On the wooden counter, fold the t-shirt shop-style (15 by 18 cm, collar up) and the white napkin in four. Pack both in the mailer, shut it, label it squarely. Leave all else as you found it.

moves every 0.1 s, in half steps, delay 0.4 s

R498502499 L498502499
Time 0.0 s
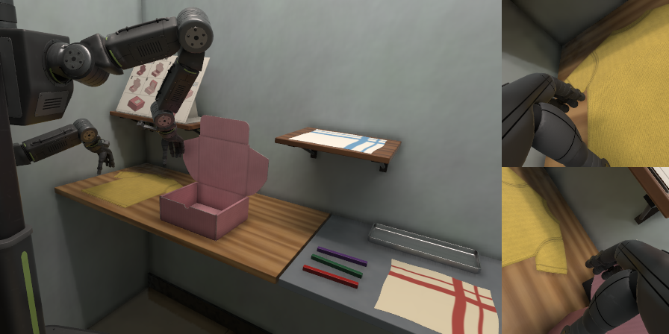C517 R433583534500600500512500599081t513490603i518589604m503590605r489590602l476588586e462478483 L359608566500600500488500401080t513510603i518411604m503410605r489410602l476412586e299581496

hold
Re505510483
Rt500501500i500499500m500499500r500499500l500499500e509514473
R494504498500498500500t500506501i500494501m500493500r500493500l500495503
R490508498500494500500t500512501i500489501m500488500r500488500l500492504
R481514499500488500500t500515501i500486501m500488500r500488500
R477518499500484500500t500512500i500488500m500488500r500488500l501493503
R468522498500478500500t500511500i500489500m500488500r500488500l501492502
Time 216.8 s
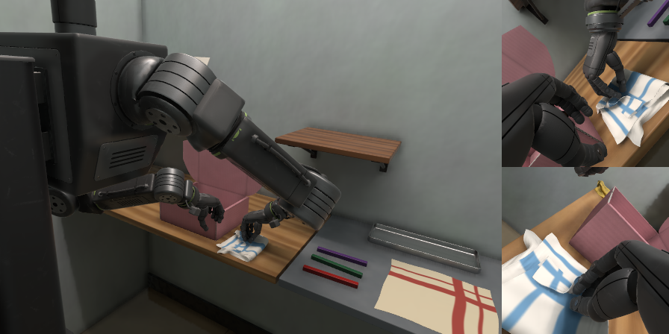C517 R507627473485598509415482549003t513532605i518547606m504547605r489547603l476549592e533558393 L481607457513597523434525430033t513483604i518438605m503438605r489438602l477436592e386586445

R470498479502500505500
R467498485505500509500
R464496487507500509500
R464496492506500511500
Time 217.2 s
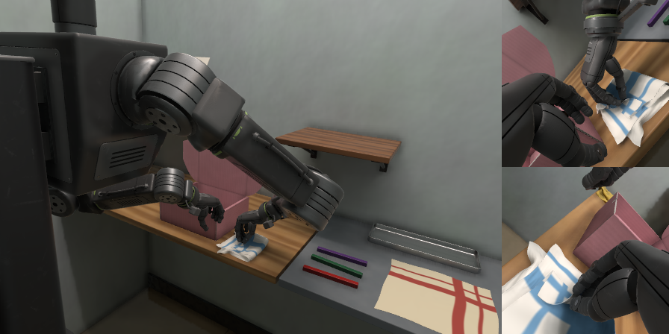C517 R503626471484598509415482549003t513532605i518547606m504547605r489547603l476549592e534558391 L481607457513597523434525430033t513483604i518438605m503438605r489438602l477436592e386586445

R469494496506500511500
R477488497
R487480499
R497468501
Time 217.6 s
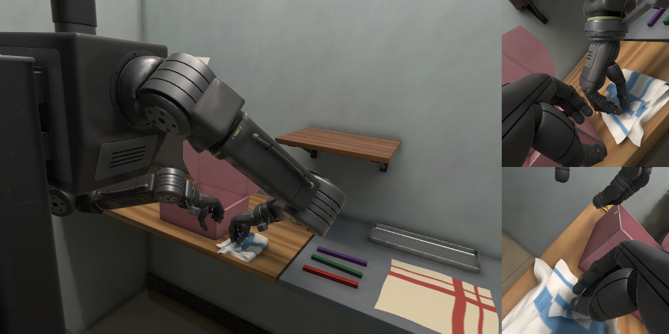C517 R498626469480597512416477549003t513532605i518547606m504547605r489547603l476549592e534559388 L481607457513597523434525430033t513483604i518438605m503438605r489438602l477436592e386586445

R503462503
R505460504
R507464503
R517474501499500497500
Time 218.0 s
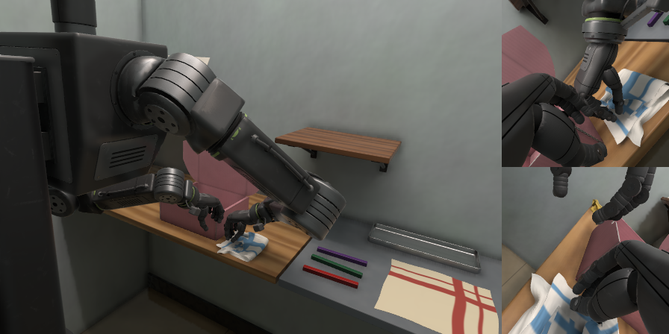C517 R495624468476596514417473548003t513532605i518547606m504547605r489547603l476549592e533560386 L481607457513597523434525430033t513483604i518438605m503438605r489438602l477436592e386586445

R529482497498500495500
R548488489495500491500e519474495
R563490483494500489500
R574492478493500486500
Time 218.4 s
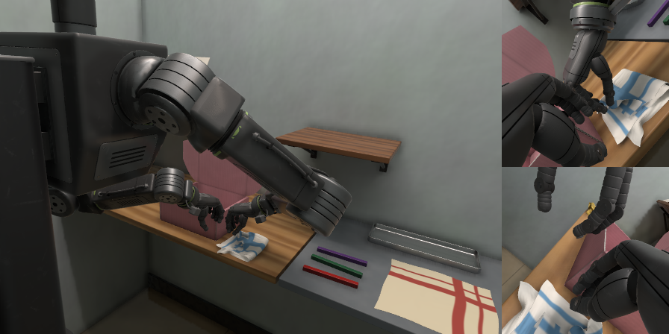C517 R496618469476596514417473548003t513532605i518547606m504547605r489547603l476549592e535557385 L481607457513597523434525430033t513483604i518438605m503438605r489438602l477436592e386586445

R576494477491500485500
R567496480493500486500
R552498484494500489500
R532498489
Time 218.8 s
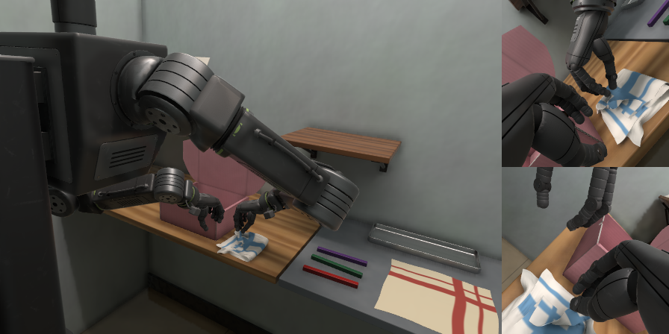C517 R503615467480597511416477549003t513532605i518547606m504547605r489547603l476549592e538554385 L481607457513597523434525430033t513483604i518438605m503438605r489438602l477436592e386586445

hold
hold
hold
hold
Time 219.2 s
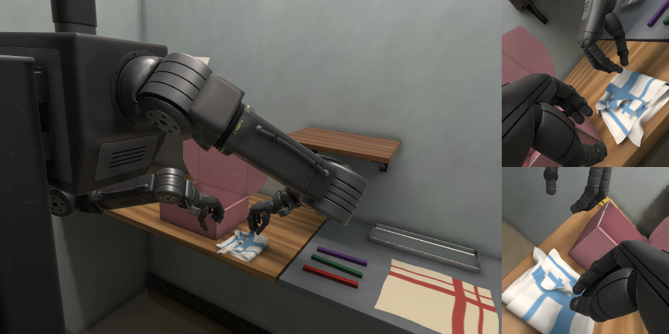C517 R514614464487599508415485550003t513532605i518547606m504547605r489547603l476549592e540550383 L481607457513597523434525430033t513483604i518438605m503438605r489438602l477436592e386586445

R496506505502500494500
R492510510504500491500
R489516517506500485500
R486522523508500481500
R483524525509502478500
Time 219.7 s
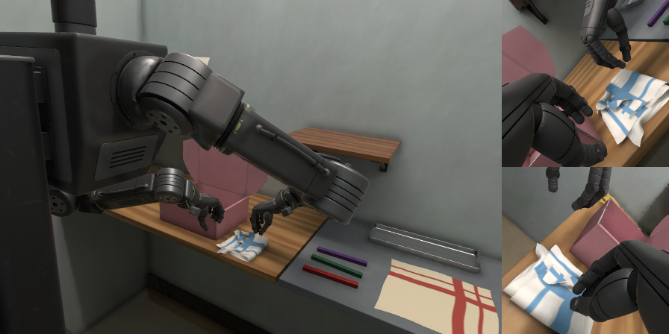C517 R515614464488599507414486550003t513532605i518547606m504547605r489547603l476549592e541550382 L481607457513597523434525430033t513483604i518438605m503438605r489438602l477436592e386586445

R483526525510502476500
R485528522509502478500
R486530518508502481500
R487530510506502485500
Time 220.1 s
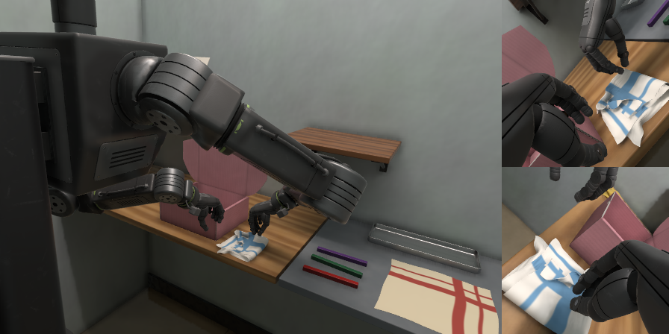C517 R514617467495599510414491549003t513532605i518547606m504547605r489547603l476549592e540550384 L481607457513597523434525430033t513483604i518438605m503438605r489438602l477436592e386586445

R489532506505502489500e495504511
R490532503504502491500e496506509
R491532501503500493500
R492528499500500494500
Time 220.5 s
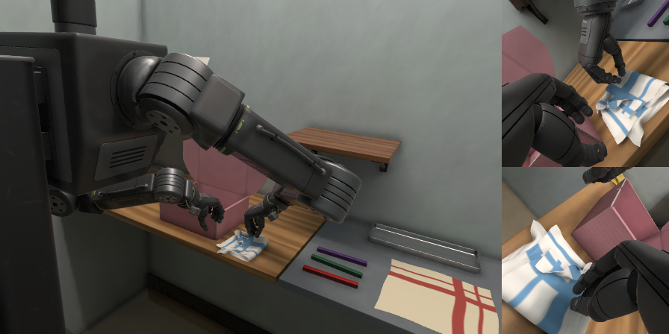C517 R512621470507599514414499550003t513532605i518547606m504547605r489547603l476549592e539551386 L481607457513597523434525430033t513483604i518438605m503438605r489438602l477436592e386586445

R492522499
R491514496502500496500
R487510495501500498500
R483504493
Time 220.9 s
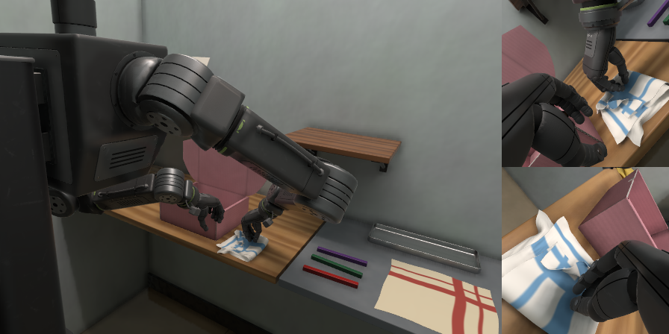C517 R511626471512598516414502551003t513532605i518547606m504547605r489547603l476549592e538552388 L481607457513597523434525430033t513483604i518438605m503438605r489438602l477436592e386586445

R482502491
R480502490
R479502489
R477502488
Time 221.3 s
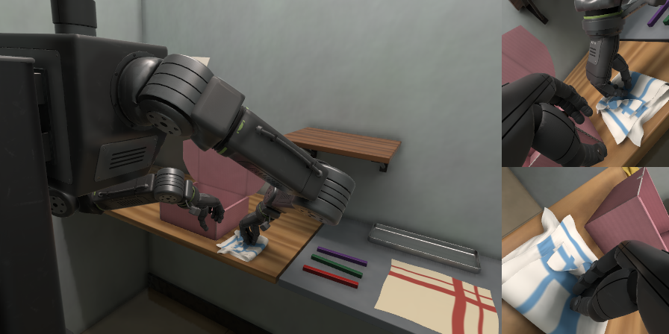C517 R510628471513598516414503551003t513532605i518547606m504547605r489547603l476549592e538554388 L481607457513597523434525430033t513483604i518438605m503438605r489438602l477436592e386586445

R475500488501500503500
R476500486503500503500
R476500486504498506500
R475502488505498509500
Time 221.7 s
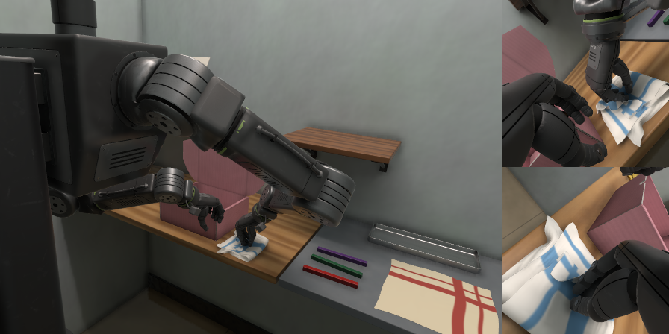C517 R507628469513598516414503551003t513532605i518547606m504547605r489547603l476549592e538554388 L481607457513597523434525430033t513483604i518438605m503438605r489438602l477436592e386586445

R476502490505498509500
R481500492
R489500495
R494500498501500503500
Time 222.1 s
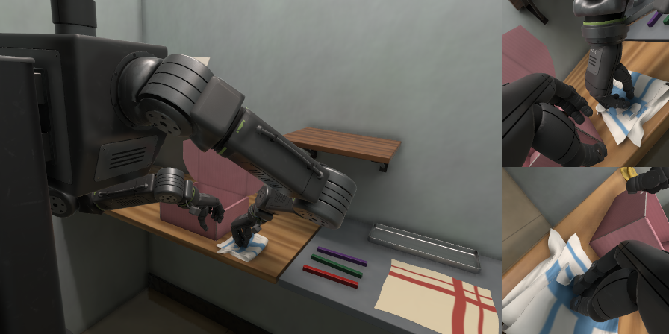C517 R503628468512598517414501551003t513532605i518547606m504547605r489547603l476549592e538554386 L481607457513597523434525430033t513483604i518438605m503438605r489438602l477436592e386586445

hold
R498502499
hold
hold
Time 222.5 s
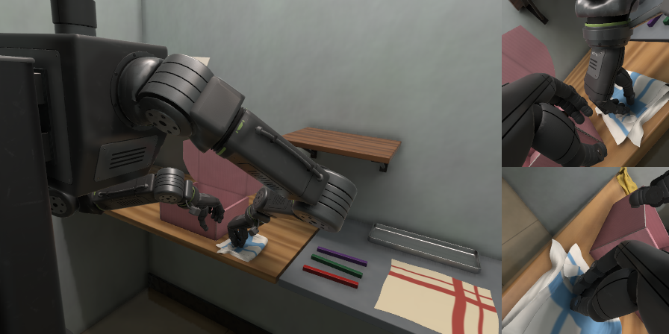C517 R501628467508598519413497550003t513532605i518547606m504547605r489547603l476549592e537555384 L481607457513597523434525430033t513483604i518438605m503438605r489438602l477436592e386586445

R492502499502498505500
R484502502504496510500
R475502503508496516500
R472500506509496521500
R472500506508496523500
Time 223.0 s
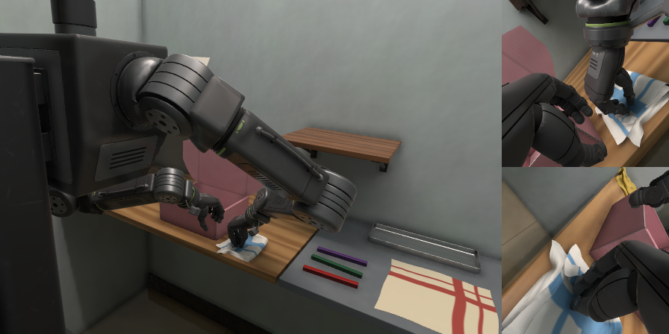C517 R501628467507598519414497550003t513532605i518547606m504547605r489547603l476549592e537555384 L481607457513597523434525430033t513483604i518438605m503438605r489438602l477436592e386586445

R476500505505496519500
R482492506501496518500
R489484506498498514500
R494472508495498513500
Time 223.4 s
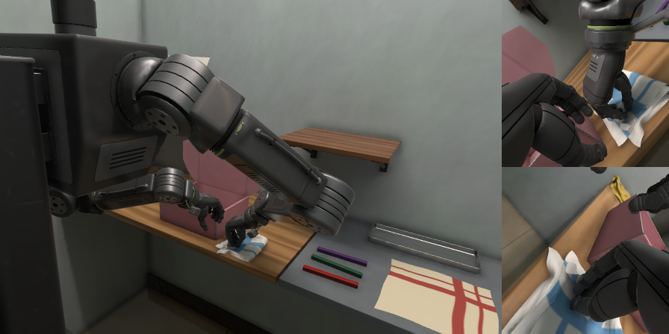C517 R498628467500597523413489548002t513532605i518547606m504547605r489547603l476549592e536557384 L481607457513597523434525430033t513483604i518438605m503438605r489438602l477436592e386586445

R496464509493500512500
R500460511491500511500
R503462510490500509500
R510468506489500506500
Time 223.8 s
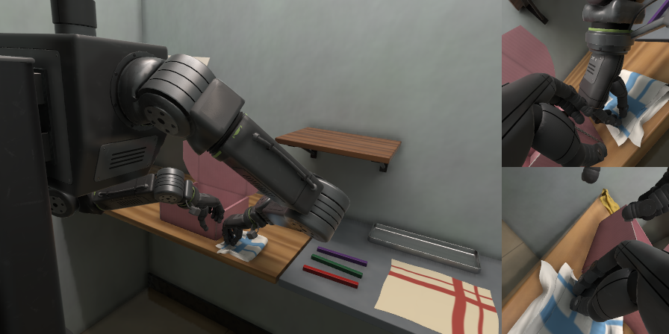C517 R494627468490597524414480546002t513532605i518547606m504547605r489547603l476549592e534559384 L481607457513597523434525430033t513483604i518438605m503438605r489438602l477436592e386586445

R519476501490500503500
R535480495490500498500e516474504
R546484488489500495500
R558486485488500493500
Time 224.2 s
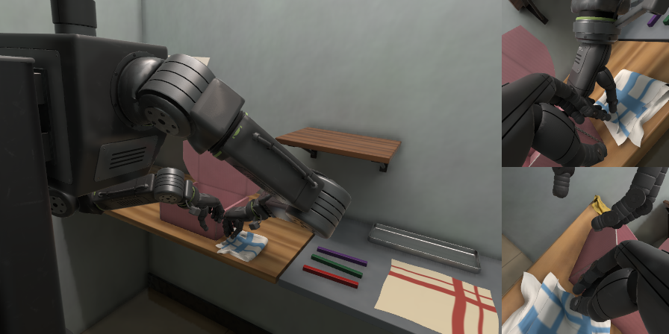C517 R494621470484597520415476547002t513532605i518547606m504547605r489547603l476549592e535558385 L481607457513597523434525430033t513483604i518438605m503438605r489438602l477436592e386586445

R564488481487500490500
R567490480489500491500
R563492478489500489500
R551494482490500492500
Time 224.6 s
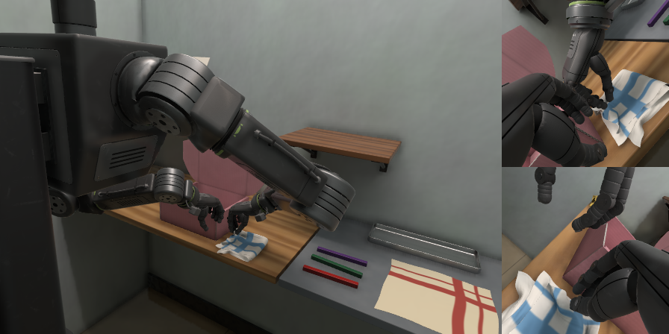C517 R498618470484598515415479548002t513532605i518547606m504547605r489547603l476549592e537555386 L481607457513597523434525430033t513483604i518438605m503438605r489438602l477436592e386586445

R536496487
R521498491
hold
R503500497
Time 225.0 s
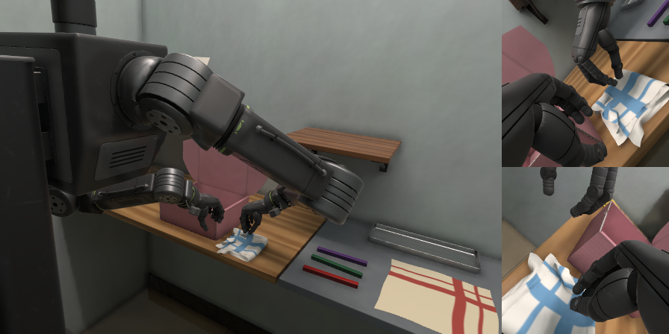C517 R509616466488599508414486550002t513532605i518547606m504547605r489547603l476549592e540551385 L481607457513597523434525430033t513483604i518438605m503438605r489438602l477436592e386586445

hold
hold
hold
R498502499t500495500i500505500m500505500r500505500l501505500
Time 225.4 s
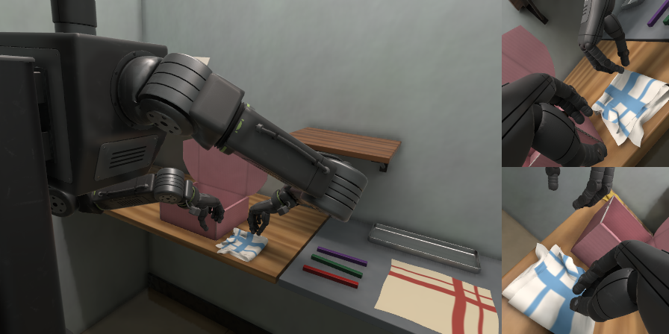C517 R513615465490599505414489550002t513532605i518547606m504547605r489547603l476549592e541549384 L481607457513597523434525430033t513483604i518438605m503438605r489438602l477436592e386586445

R501504498t500490500i500511500m500511500r500510500l500509500
R503508499t500485500i500515500m500514500r500515500l500513500
R503510497i500512500m500512500l500510500
R505512498l500507500
R505514498
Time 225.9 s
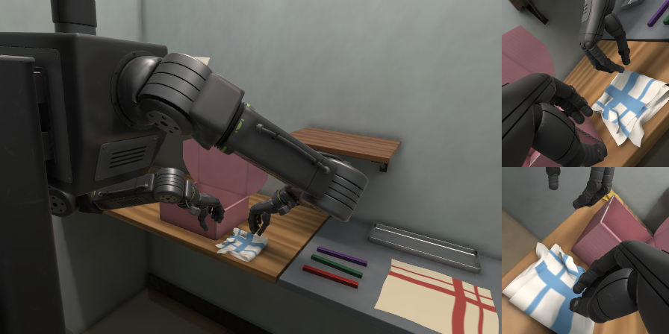C517 R514615465490599505414489550007t513529605i518549606m504549605r489550603l477552592e541549384 L481607457513597523434525430033t513483604i518438605m503438605r489438602l477436592e386586445

R505516498
R503518499
R503520499
R503522499
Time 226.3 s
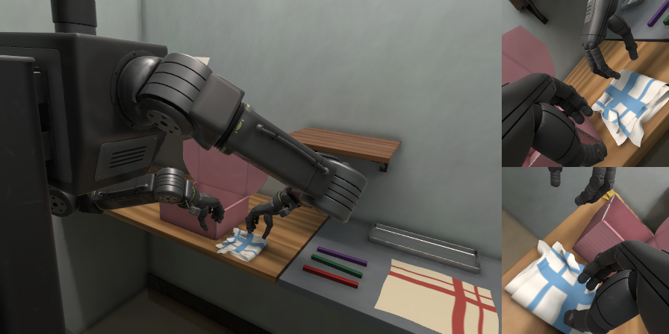C517 R514617464490599505414489550034t512516605i518563606m504563605r489563603l477564592e541550384 L481607457513597523434525430033t513483604i518438605m503438605r489438602l477436592e386586445

R501528498
R498534499501500498500
R498540499
R498544499
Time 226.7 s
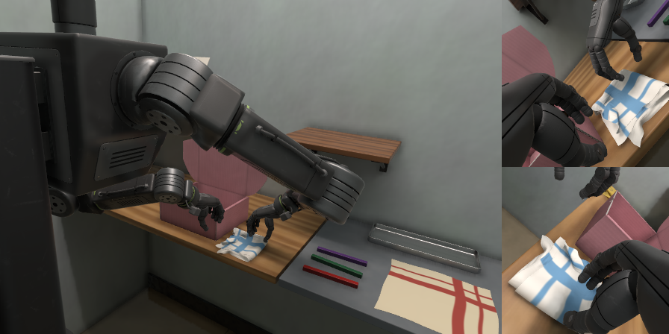C517 R515619464490599505414489550035t512516605i518563606m504564605r489563603l476565592e540551385 L481607457513597523434525430033t513483604i518438605m503438605r489438602l477436592e386586445

R498540499e488512513
R498534499
R499522497
R499514497
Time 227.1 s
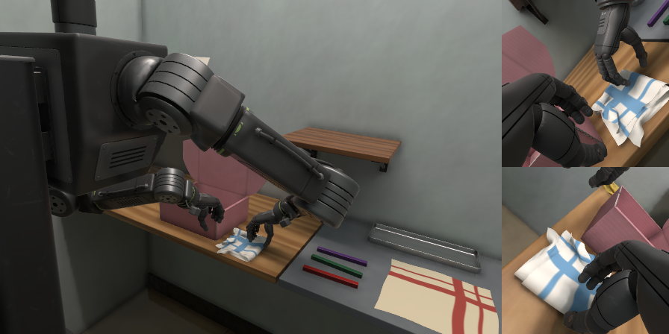C517 R516624464491599505414489550035t512516605i518563606m504564605r489563603l476565592e538553386 L481607457513597523434525430033t513483604i518438605m503438605r489438602l477436592e386586445

hold
hold
R498508499
hold
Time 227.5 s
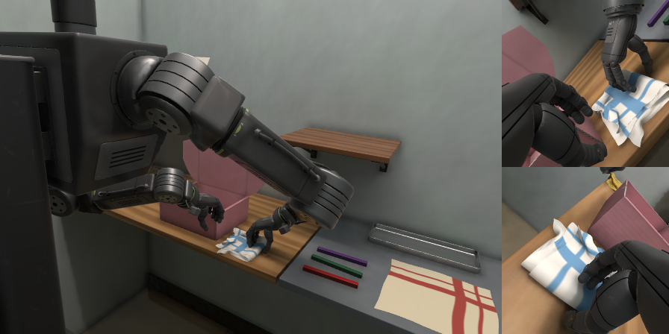C517 R516629464491599506414490550035t512516605i518563606m504564605r489563603l476565592e537555387 L481607457513597523434526430033t513483604i518438605m503438605r489438602l477436592e386586445

Rt500503500i500496500m500497500r500496500l500497500
R496508500498500499500t500505500i500494500m500495500r500494500l500495500
R496508500497500497500i500494500m500495500r500494500
R493508501t500505500i500494500m500495500r500494500l501495500
R490508503i500494500m500495500r500494500l501495500
R490508503500500500500t500506500i500494500m500495500r500494500l500495500
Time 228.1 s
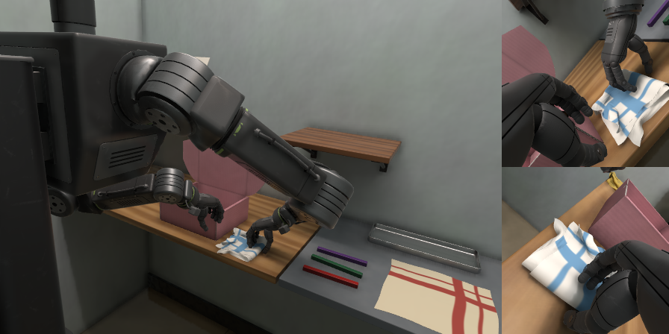C517 R516629464492600505414490550034t512516604i518562606m504563605r489563603l476564592e537555387 L481607457513597523434526430033t513483604i518438605m503438605r489438602l477436592e386586445

Ri500493500m500495500r500494499l500495500
R493508501500500500500t500507500i500493500m500495500r500494499l500495500
R493508501t500507500i500493500m500495500r500494500l500495500
R493508501t500508500i500493499m500495500r500495500l500495500
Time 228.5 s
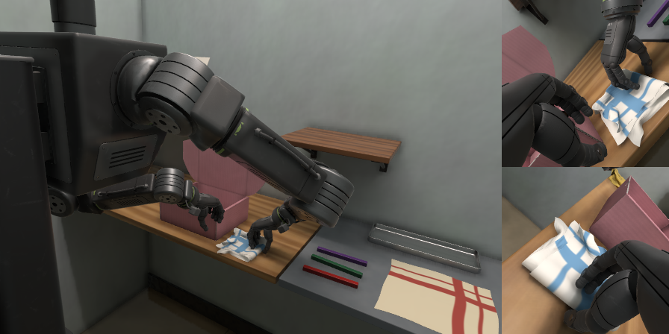C517 R516629465494600504414493550025t512517605i518554606m504556605r489554603l477558592e537554388 L481607457513597523434526430033t513483604i518438605m503438605r489438602l477436592e386586445

R493508501t500508499i500492498m500494500r500495500l500495500
R491508501t500509499i500493498m500494500r500495500l500494500
R490508503t500509499m500494500r500495500l500494500
Rt501509499m500494499r500496500l500494500
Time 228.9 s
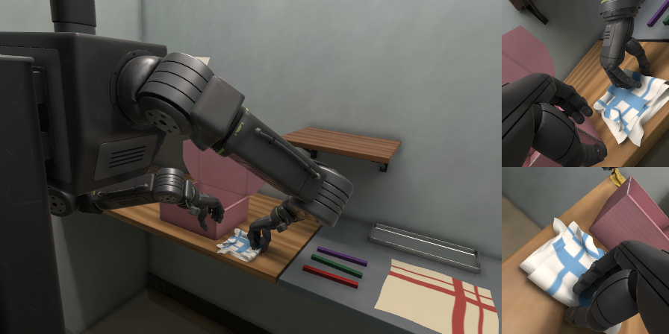C517 R515629465494600504414493550015t512521605i518547606m504550606r489547602l477551592e537554388 L481607457513597523434526430033t513483604i518438605m503438605r489438602l477436592e386586445

R493508501500500500500t501506499i500499500
Rt502515496i499494498m500496498
R496506500t503524492i498490495m500495497
R496498500t503530489i498487494m500493496l501499500
